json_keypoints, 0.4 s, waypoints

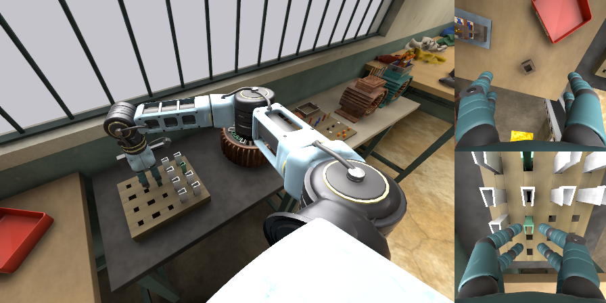R 521 -168 96, 0 0 -100, -96 29 0, 23, tips 19 -20 131, 19 20 131, -19 20 131, -19 -20 131. L 511 295 287, 0 0 -100, 0 -100 0, 112, tips 19 66 131, 19 -66 131, -19 -66 131, -19 66 131. Base. Head -49 46. Camera 107 -60 587, 45 -52 -72, -75 -66 0
{"right": {"points": [521.5, -168.4, 216.1, 541.9, -174.4, 96.1, 500.8, -162.1, 96.2], "thumb": [18.7, -19.6, 130.8], "index": [18.6, 19.5, 131.0], "middle": [-18.6, 19.5, 130.7], "ring": [-18.6, -19.6, 130.6]}, "left": {"points": [510.9, 295.4, 406.8, 510.7, 229.4, 286.9, 510.6, 361.1, 286.7], "thumb": [18.6, 66.1, 131.0], "index": [18.6, -66.1, 131.0], "middle": [-18.6, -66.1, 131.0], "ring": [-18.6, 66.1, 131.0]}, "base": [0.0, 0.0, 0.000], "head": [-0.853, 0.808]}

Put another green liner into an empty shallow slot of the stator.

{"right": {"points": [521.8, -168.8, 215.6, 537.7, -173.5, 95.6, 505.5, -163.9, 95.7], "thumb": [18.7, -15.6, 130.8], "index": [18.6, 14.5, 131.0], "middle": [-18.6, 15.5, 130.7], "ring": [-18.6, -15.6, 130.6]}, "left": {"points": [510.9, 295.5, 406.7, 510.8, 229.5, 286.8, 510.7, 361.2, 286.7]}, "base": [0.1, 0.0, 0.000], "head": [-0.851, 0.807]}
